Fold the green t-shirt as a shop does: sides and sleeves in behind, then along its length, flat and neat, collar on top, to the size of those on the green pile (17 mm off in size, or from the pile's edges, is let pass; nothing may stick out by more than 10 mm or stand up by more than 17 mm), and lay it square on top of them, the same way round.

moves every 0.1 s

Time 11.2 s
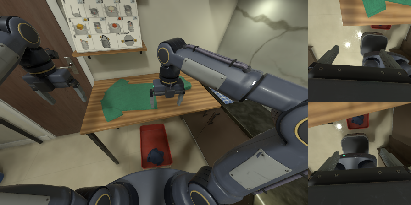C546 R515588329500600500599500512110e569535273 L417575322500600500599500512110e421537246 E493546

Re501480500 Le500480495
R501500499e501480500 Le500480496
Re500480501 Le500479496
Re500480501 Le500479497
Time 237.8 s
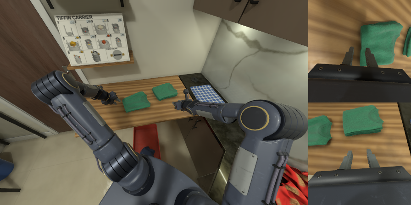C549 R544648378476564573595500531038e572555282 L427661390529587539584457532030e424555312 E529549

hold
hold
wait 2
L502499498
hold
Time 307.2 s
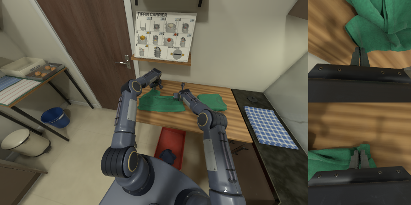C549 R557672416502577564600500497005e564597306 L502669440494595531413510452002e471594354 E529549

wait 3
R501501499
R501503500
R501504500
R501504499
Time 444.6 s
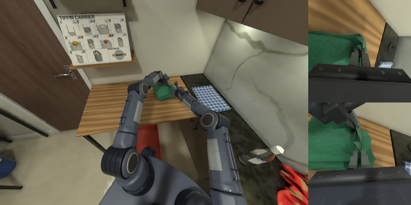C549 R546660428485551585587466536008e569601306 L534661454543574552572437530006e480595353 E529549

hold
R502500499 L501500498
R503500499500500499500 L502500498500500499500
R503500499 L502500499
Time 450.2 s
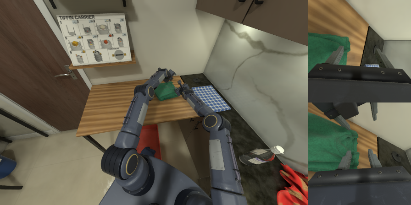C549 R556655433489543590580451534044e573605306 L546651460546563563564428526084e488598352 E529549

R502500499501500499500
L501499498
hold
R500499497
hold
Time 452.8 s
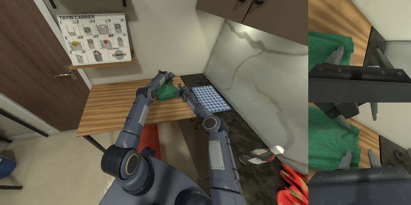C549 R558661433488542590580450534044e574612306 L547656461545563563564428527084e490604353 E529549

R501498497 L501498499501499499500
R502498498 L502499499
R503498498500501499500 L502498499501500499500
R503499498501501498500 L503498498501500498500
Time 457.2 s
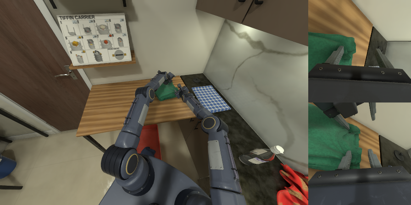C549 R557661433488541590580450533044e573611306 L546657461545564563564428527084e489603353 E529549

L502501498
R502500498500500499500 L502501499500500499500
R503500498 L503501499
R503499498500500499500 L503500499500500498500
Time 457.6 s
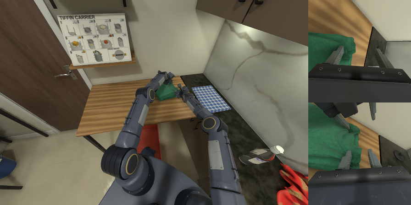C549 R558661433489541590579449533044e574612306 L546657461545563563564428527084e489604353 E529549

R503499498 L503500499
R502499498501500499500 L503501499501500499500
R502499498 L503501499501500499500
R502499499500500499500 L503500499
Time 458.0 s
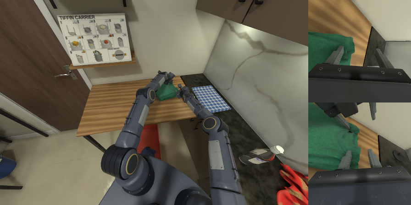C549 R559661433489541591579448533044e574612306 L547657461546562563563427527084e490605353 E529549

R503499499500500499500
L502501498501500499500
hold
L501500498500500499500
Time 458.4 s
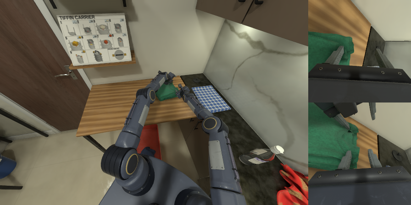C549 R559661434489541591578447533044e574612306 L548657462546561564562426526084e490606353 E529549

hold
hold
hold
R500495497 L500496497
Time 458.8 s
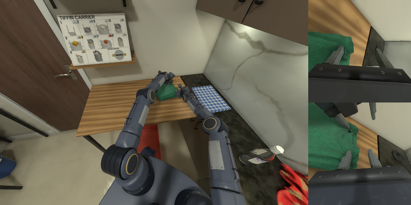C549 R559661434489541591578448533044e574612306 L548657462547562563562426526084e490606353 E529549

R500490497 L499492497
R499486496 L499487497
R499485496 L498485497
R499486496 L498485497
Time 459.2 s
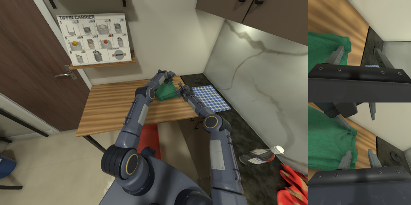C549 R559657433489541591578447533044e574607306 L547653461547561563562426526084e489602353 E529549

R500488496 L498487497500500500493
R500493493500500501500 L498492496
R502498491500500503496 L496494495501500500486
R502501489499500504500 L496495495
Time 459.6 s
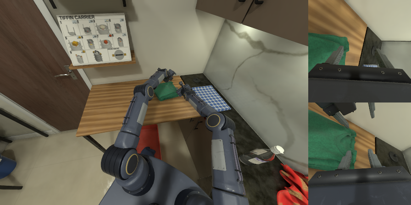C549 R559654431488541591579449533044e576602305 L546650460547561564561426526082e487598352 E529549

R503501488499500505493 L496495495500501501485
R503501487499500506500 L498498495501503504500
R503501486499499507496 L500501496502505507496
R503501485499499507500 L502502496503506509500
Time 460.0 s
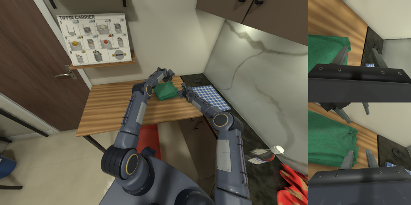C549 R561655427484541590583457534035e582599303 L545649459546563563567429522063e486596352 E529549

R504501486499499506500 L501503495504507510496
R502501486498499506500 L501503495504509512500
R502501487498500505496 L501503495504510513495
R502501489499500505500 L501504495505510514500
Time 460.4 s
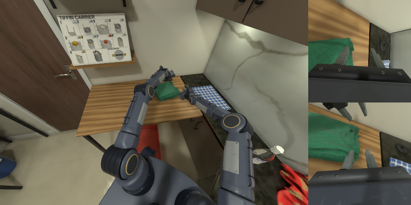C549 R562656421480542589587465536031e588597300 L545651458543567561580441509054e488597352 E529549

R502500491500499504500 L501504495505510515494
L501503495505510516500
R500499497 L501503495505511515495
R498499498500500500500 L500504495505511515500
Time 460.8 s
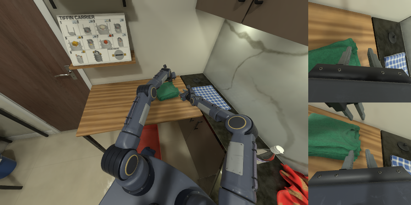C549 R563657419478541588587468537031e592598298 L546653457537571560591461491043e492598351 E529549

L500505495505510515496
L501503495505510514500
L500503495505510514496
L500503495504509513500
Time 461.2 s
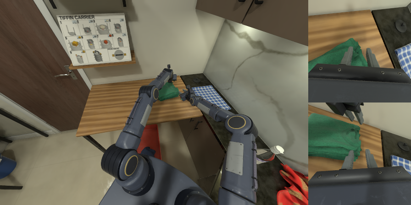C549 R562657419478542588588468536031e592598298 L546655456530574560595483474035e495599350 E529549

L501502495504508511497
L500502496504507510500
L500501496503505508500
L500501497501503504500
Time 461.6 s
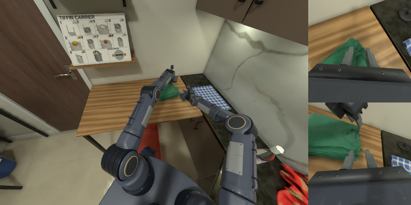C549 R562657419478542588588468536031e592598298 L546657455525575561593499464032e497598350 E529549

hold
hold
hold
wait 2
R500499499
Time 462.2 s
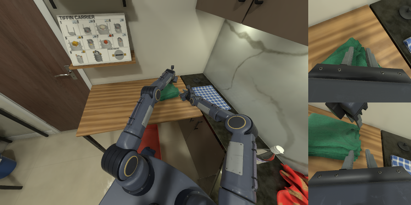C549 R562657419478542588587468536031e592598298 L546657455525576561593499463032e497599350 E529549

hold
hold
hold
L500500498
L500502497
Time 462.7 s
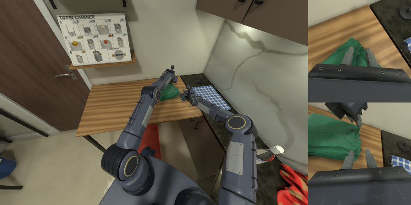C549 R562657420478542588588468536031e592598298 L546657455525576561593499463032e497599350 E529549

L500504497500500501500
L500504498
L500505498
L499505497501500500500
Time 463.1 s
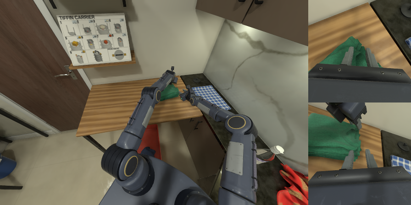C549 R562657420478542588588468536031e592598298 L546660455524576561593500463032e498601350 E529549

L499505497
L500503498
L500504498
L500504497
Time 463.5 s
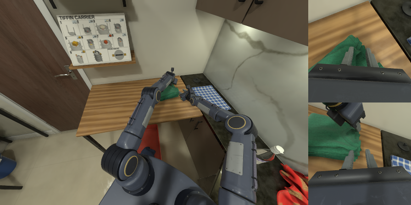C549 R562657420478542588588468536031e592598298 L547662455524575561593500463032e497601350 E529549

L500504497
L500504498
L499504498
L499503498
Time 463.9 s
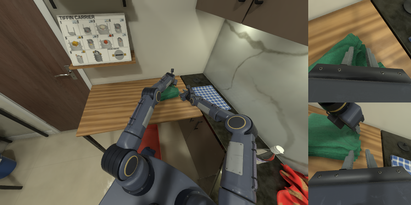C549 R562657420478542588588468536031e592598298 L547665454524575561593500463032e498602350 E529549

L499501498
L500500498
hold
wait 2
L499500498
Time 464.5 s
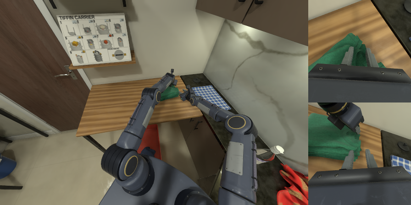C549 R562657420478542588588468536031e592598298 L547665455524575561593500463032e498603350 E529549

L499500498500500500495
L499500498
L499499498500500500490
L498499499
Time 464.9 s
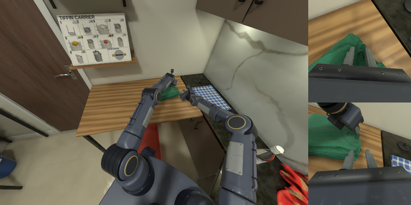C549 R562657420478542588588468536031e592598298 L546665455524576561593500463022e498603350 E529549

L497499499500500500494
L497499499
L497499499500500500495
L497499499
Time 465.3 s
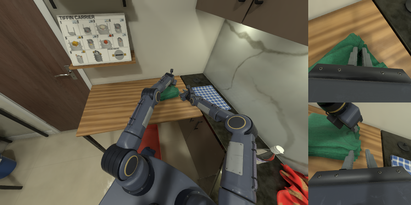C549 R562657420478542588588468536031e592598298 L545665455524576561593500463011e497603350 E529549

L497499499501500500494
L496498499501500500494
L495498499
L496499499
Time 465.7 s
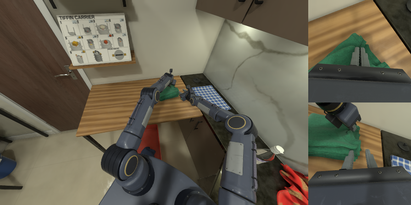C549 R562657420478542588588468536031e592598298 L544665456524575561593500463003e496602351 E529549

hold
hold
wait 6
L500497499
L501496499
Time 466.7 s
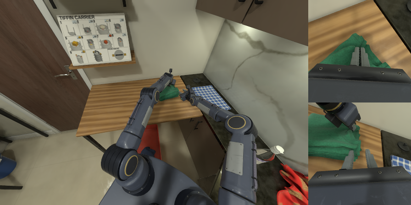C549 R562657420478542588588468536031e592598298 L543665456524575561593500463003e496603351 E529549

L502495499501500500500
L503494499501500499500
L502493499501500499500
L502494499
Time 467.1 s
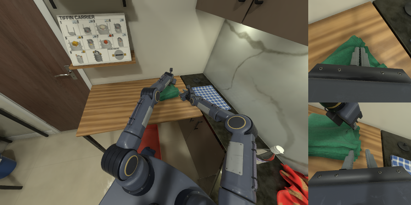C549 R562657420478542588588468536031e592598298 L545663456525574562593500463003e496603350 E529549

L502494499502500500500
L502496498
hold
L500498498500500499500
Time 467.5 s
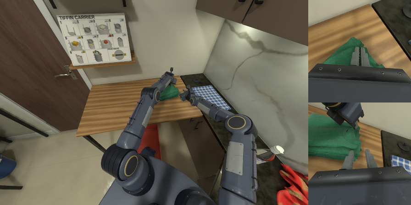C549 R562657420478542588588468536031e592598298 L545662457525573563593500463003e497602350 E529549

hold
hold
L501499498501500500500
L502498499
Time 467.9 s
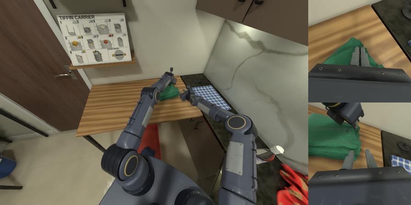C549 R562657420478542588587468536031e592598298 L546662457525573563593500463003e497602350 E529549

L502498499502500500500
L502498499502500499500
L503497500502500499500
L503498500502500499500
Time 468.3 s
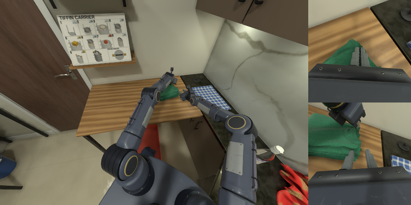C549 R562657420478542588588468536031e592598298 L547661458526571565593500463003e497602350 E529549

L503499499503500499500
L503498499503500499500
L504499500502500499500
L503500500502500500500
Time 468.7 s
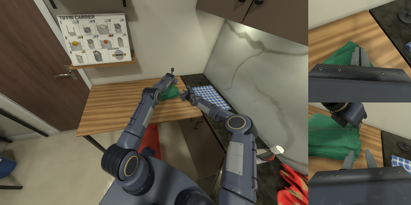C549 R562657420478542588588468536031e592598298 L548662458527569568593500463003e498602350 E529549

L502500499502500500500
L502499498502500499500
hold
hold
hold
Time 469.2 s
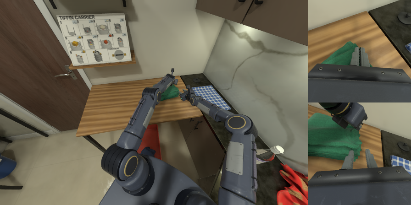C549 R562657420478542588588468536031e592598298 L549662458527567569593500463003e498602350 E529549

L500500499
L500501498500500500509
L501501497
L502499497500500500519
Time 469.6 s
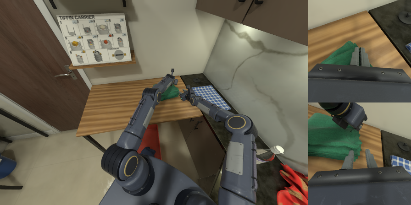C549 R562657420478542588588468536031e592598298 L549662458527567569593500463009e498603350 E529549

L503499497
L504499496500500500508
L505499495
L505499496
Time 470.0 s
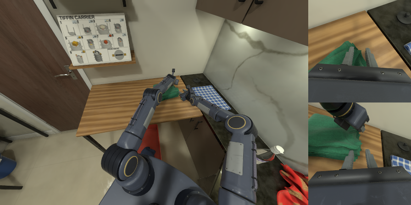C549 R562657420478542588588468536031e592598298 L551662458527567569593500463030e500603349 E529549

L503499497
L501498497
L500494496
L499490495
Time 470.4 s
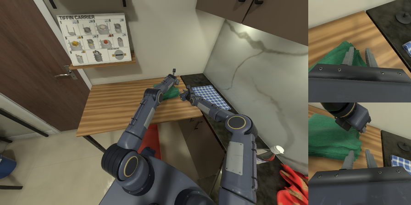C549 R562657420478542588588468536031e592598298 L552662457527567569593500463030e500603349 E529549

L498486495
L498484495
L499486495
L499487496
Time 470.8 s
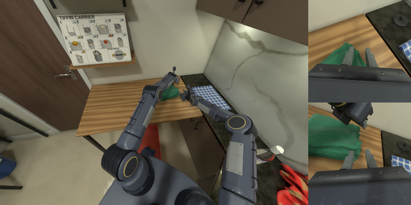C549 R562657420478542588587468536031e592598298 L552656456527567569593500463030e499596348 E529549

L497491495499500501500
L494492494498500501500
L492494493496500502500
L491493493495500502500
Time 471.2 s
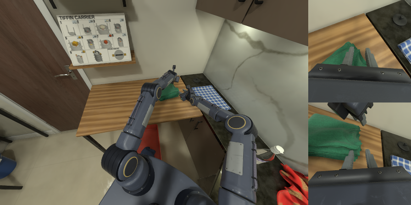C549 R562657420478542588588468536031e592598298 L549653454526570567593500463030e498592348 E529549

L490492492495500502500
L489491492495500502500
L489491491495500502500
L489491490494500502500
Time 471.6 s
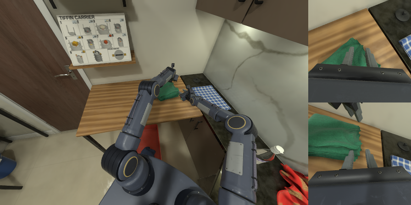C549 R562657420478542588588468536031e592598298 L545650451524575561593500463030e495588347 E529549

L489490490494500502500
L488490491494500503500
L489490491494500503500
L490491491494500502500
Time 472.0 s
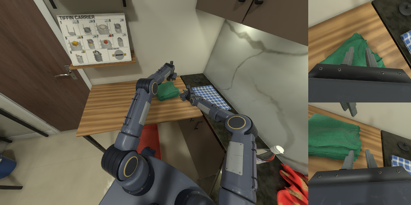C549 R562657420478542588587468536031e592598298 L540646448521582554593500463030e492585347 E529549

L490491491495500502500
L490492492496500502500
L492493493496500502500
L493494494497500501500
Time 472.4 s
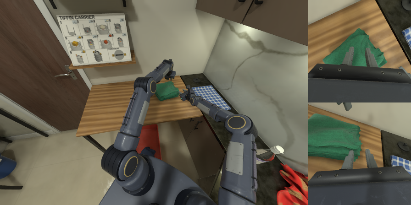C549 R562657420478542588587468536031e592598298 L536643445519586548593500463030e491582347 E529549

L496497496498500501500
hold
hold
hold
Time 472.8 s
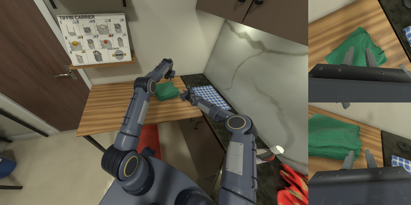C549 R562657420478542588588468536031e592598298 L535642445518587546593500463030e491582347 E529549

R498498496499500501500 L494498498500502500500
R496498493498500502500 L488497498501505501500
R495498491498500503500 L483496498501507502500
R494498491498500503503 L482497498501508502503
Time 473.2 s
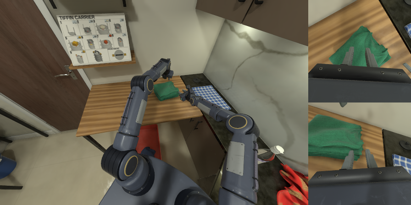C549 R561656418477543587588471537031e592596298 L531641445520587546590502457030e487580346 E529549

R494497490497501503500 L479498498500508503500
R492497489497500503500 L478497498500509503504
R493497489497500504500 L475498498501510503500
R493498488497500504500 L475498498501510503500
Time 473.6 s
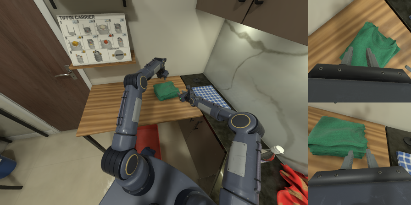C549 R558656414475546586590478538034e592592297 L521641445522587544584506445034e478577347 E529549

R492498487497500504500 L474499498501511503500
R492497488497500504503 L474499499501511503500
R492497487496500504500 L473500499500511503500
R492497487496500504500 L473500498500511503504
